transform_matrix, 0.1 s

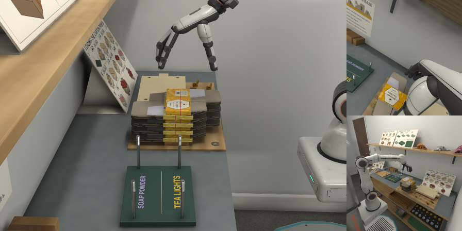R 576 -72 264, 4 13 -99, 100 0 4, 136, tips 21 -17 175, 30 150 176, 6 150 177, -18 151 172, -40 148 145. Base. Camera 622 1372 759, 0 -91 -42, -100 0 1
matrix: -0.001 0.999 0.040 0.576 0.992 -0.004 0.126 -0.072 0.126 0.040 -0.991 0.264; gripper: 0.136; thumb: 0.021 -0.017 0.175; index: 0.030 0.150 0.176; middle: 0.006 0.150 0.177; ring: -0.018 0.151 0.172; little: -0.040 0.148 0.145
base: 0.000 0.000 0.000

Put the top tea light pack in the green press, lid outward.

matrix: -0.001 0.999 0.041 0.575 0.992 -0.004 0.126 -0.072 0.126 0.041 -0.991 0.246; thumb: 0.021 -0.016 0.175
